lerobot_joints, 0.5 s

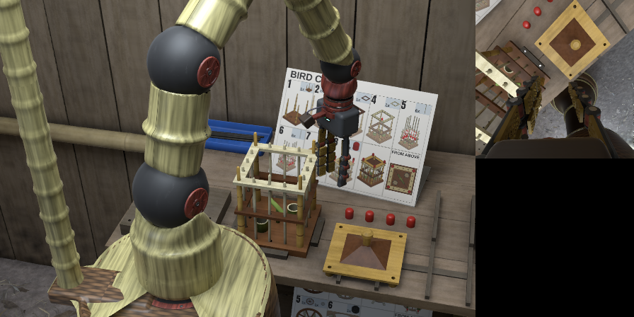R joints 28 15 28 105 1 33 17, 470 -233 252, -1 2 -100, -72 -70 0, 46. Torso joints 374. Base. Camera -890 -359 1261, 79 20 -58, 22 -97 -4
{"j1.pos": 28.3, "j2.pos": 14.8, "j3.pos": 28.0, "j4.pos": 104.6, "j5.pos": 1.0, "j6.pos": 33.3, "j7.pos": 16.8, "grip.pos": 35, "t1.pos": 374.1, "forward.pos": 0.0, "left.pos": 0.0, "turn_left.pos": 0.0}

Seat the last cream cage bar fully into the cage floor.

{"j1.pos": 31.6, "j2.pos": 21.0, "j3.pos": 30.2, "j4.pos": 100.6, "j5.pos": 0.4, "j6.pos": 28.5, "j7.pos": -3.0, "grip.pos": 35, "t1.pos": 374.1, "forward.pos": 0.1, "left.pos": 0.0, "turn_left.pos": 0.0}
